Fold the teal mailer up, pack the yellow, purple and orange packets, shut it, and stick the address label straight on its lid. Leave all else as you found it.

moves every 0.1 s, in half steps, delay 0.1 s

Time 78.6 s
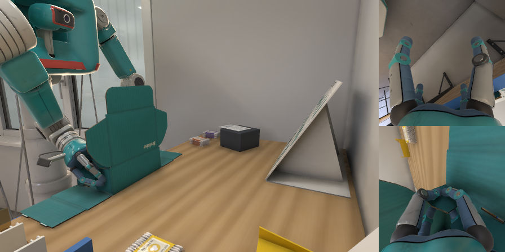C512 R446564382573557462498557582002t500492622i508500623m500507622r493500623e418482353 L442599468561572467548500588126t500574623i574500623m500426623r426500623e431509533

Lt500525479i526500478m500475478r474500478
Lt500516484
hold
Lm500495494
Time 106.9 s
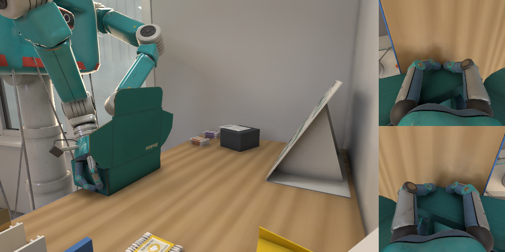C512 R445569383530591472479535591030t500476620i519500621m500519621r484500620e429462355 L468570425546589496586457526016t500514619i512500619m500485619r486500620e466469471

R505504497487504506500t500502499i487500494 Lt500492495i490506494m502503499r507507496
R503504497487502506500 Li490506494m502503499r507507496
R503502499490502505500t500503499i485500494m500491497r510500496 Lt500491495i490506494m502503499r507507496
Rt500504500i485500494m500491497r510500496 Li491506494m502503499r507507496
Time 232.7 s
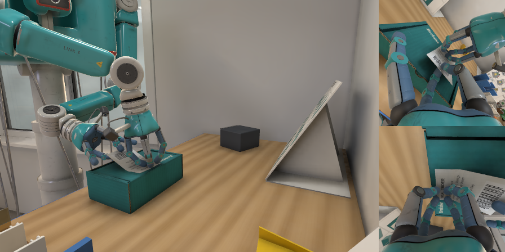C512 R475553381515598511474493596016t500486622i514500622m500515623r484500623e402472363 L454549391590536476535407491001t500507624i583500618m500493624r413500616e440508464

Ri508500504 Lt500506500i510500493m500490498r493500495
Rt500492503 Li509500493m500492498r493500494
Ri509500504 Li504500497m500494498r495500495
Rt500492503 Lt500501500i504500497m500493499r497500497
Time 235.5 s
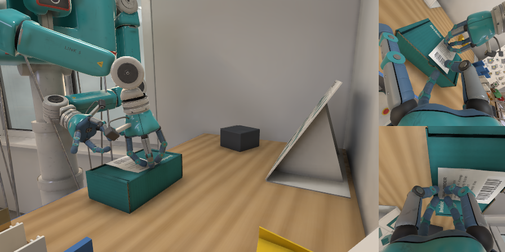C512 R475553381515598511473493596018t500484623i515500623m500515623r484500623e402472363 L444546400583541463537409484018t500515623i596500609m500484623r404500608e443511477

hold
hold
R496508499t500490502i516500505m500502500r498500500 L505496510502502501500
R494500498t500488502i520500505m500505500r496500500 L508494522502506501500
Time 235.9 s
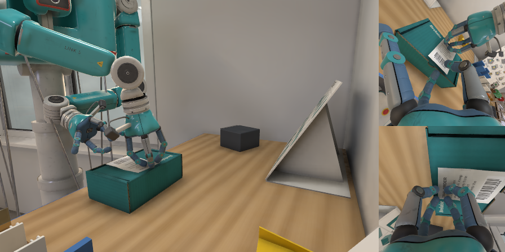C512 R475553381515598511473493596018t500484623i515500623m500515623r484500623e402472363 L445546400583541463537409484018t500515623i596500609m500484623r404500608e443511476

R489486501t500487501i522500504m500506500r495500500 L513492538500510500500
R482476503499502502500i520500503 L515488549500512500500t500504500m500497500
R473476510496502505500t500496498i520500499m500509500r491500500 L519486557500512500500
R464482513491500508500t500503498i498500497m500506500r494500500 L520486559500512500500m500497500
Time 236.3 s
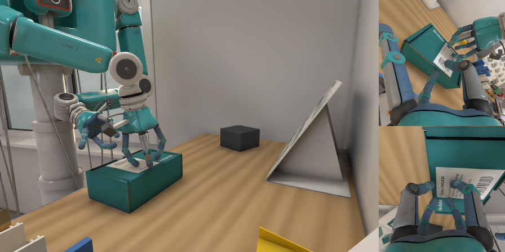C512 R474550382514598511474493596037t500471625i533500627m500520623r480500623e400472359 L447545407581541458537409481019t500516623i596500609m500484623r404500608e449511485

R456490517489500509500t500498499i496500497m500510500r490500500e493492477 L523486558500512500500t500509500m500490500
R451498521488500511500i494500497 L521486556500510500500t500503500m500496500
R455506521487500513500t500497500i497500499 L521488556500510500500t500509500m500490500
R465516522490500511500 L522488554502510501500t500502500m500497500
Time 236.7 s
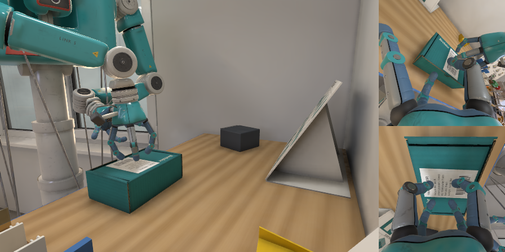C512 R465548385508600503475499597047t500469623i533500624m500530623r471500623e399471354 L452542419576542451535409478033t500524624i596500609m500477623r404500608e459508498

R482518515494500506500 L518490542502508501500t500510500m500489500e537478535
R494518506 L512494527t500513500m500486500
R498518499 L506496513m500488500
R500518500
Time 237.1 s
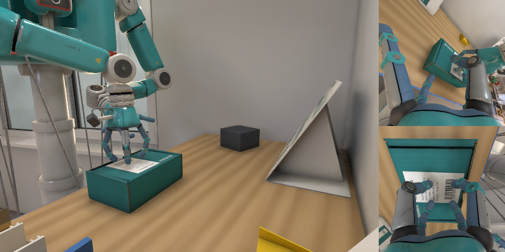C512 R460552388503600498475503597050t500468623i532500623m500532623r468500623e399472357 L456540428573542447534409475053t500533624i596500609m500468624r404500608e467503506

R499514502 L499498502
R499512502
R499514502
hold
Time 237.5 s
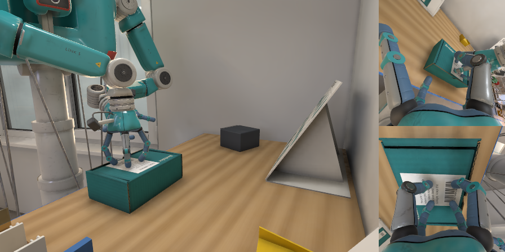C512 R460554388503600498475503597050t500468623i532500623m500532623r469500623e399473358 L456540428573542447534409475066t500540624i596500609m500461623r404500608e467503507

Rm500500501
hold
Rr499500501
hold
Ri499500501
Rm500500501
R499512502t500499500i500500501m500501501r498500501
R499508502
R499502502t500497500i502500501m500503501r496500501
R497488501t500497500m500504501r495500501
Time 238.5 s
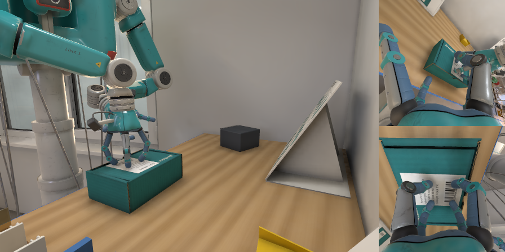C512 R460554388503600498474503597051t500468623i532500623m500532623r469500623e399473358 L456540428573542447534409475066t500540624i596500609m500461623r404500608e467503507

R498472499t500496500i505500501m500507501r492500501
R497460497t500496500i505500500m500505500r495500500
R494454492503500499500
R484448472508500496500t500492500i508500499m500507499r493500499
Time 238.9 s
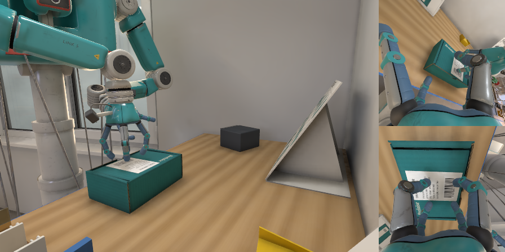C512 R460548387503600499475502597061t500463623i537500624m500538624r462500624e399471355 L456540428573542447534409475066t500540624i596500609m500461623r404500608e467503507

R472444453509500497500t500496500i504500499m500503499r497500499
R462444437509500497500t500490500i511500500m500510500r490500500
R461446434508500496500t500497500i504500500m500504500r497500500
R463452435508500496500t500490500i511500500m500511500r489500500
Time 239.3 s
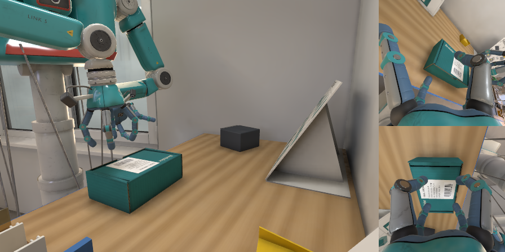C512 R454536376507600505475497597076t500455623i545500623m500544623r455500623e392467340 L456540428573542447534409475066t500540624i596500609m500461623r404500608e467503507

R465456435509500499500t500497500i504500500m500504500r496500500
R465460434508500503500t500489500i511500500m500511500r489500500
R468464437506498502500t500496500i504500500m500504500r496500500
R476474452504498501500t500489500i510500500m500511500r490500500
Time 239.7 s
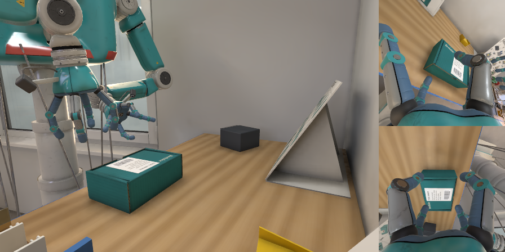C512 R447527362507599510475492596094t500446623i553500624m500553624r447500624e380462327 L456540428573542447534409475066t500540624i596500609m500461623r404500608e467503507

R484484467504500501500t500487500i513500500m500513500r487500500
R491492484
Rm500507499
hold
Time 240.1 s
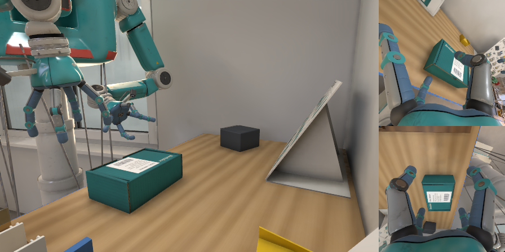C512 R444525356507599512474490596120t500433623i566500624m500566624r434500624e375459322 L456540428573542447534409475066t500540624i596500609m500461623r404500608e467503507

hold
hold
hold
hold
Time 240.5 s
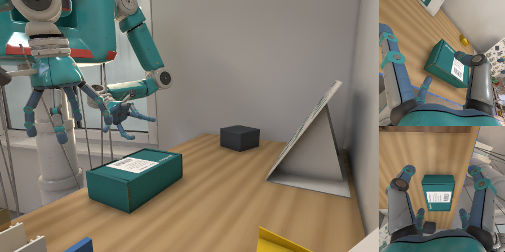C512 R444525356507599512474490596122t500432623i567500624m500568623r433500624e375459322 L456540428573542447534409475066t500540624i596500609m500461623r404500608e467503507

hold
hold
hold
hold
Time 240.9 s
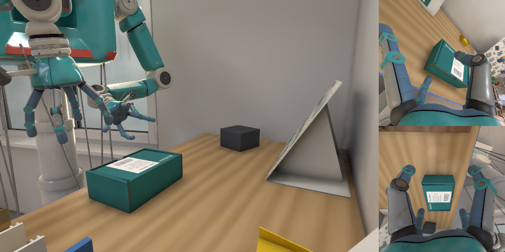C512 R444525356507599512474490596123t500432623i567500624m500568623r433500624e375459322 L456540428573542447534409475066t500540624i596500609m500461623r404500608e467503507

hold
hold
hold
hold
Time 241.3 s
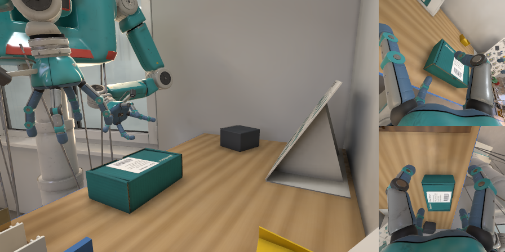C512 R444525356507599512474490596123t500432623i567500624m500568623r433500624e375459322 L456540428573542447534409475066t500540624i596500609m500461623r404500608e467503507

hold
hold
hold
hold
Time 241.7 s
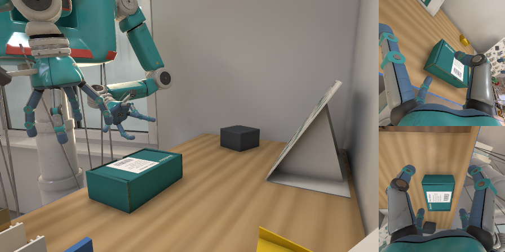C512 R444525356507599512474490596123t500432623i567500624m500568623r433500624e375459322 L456540428573542447534409475066t500540624i596500609m500461623r404500608e467503507

done
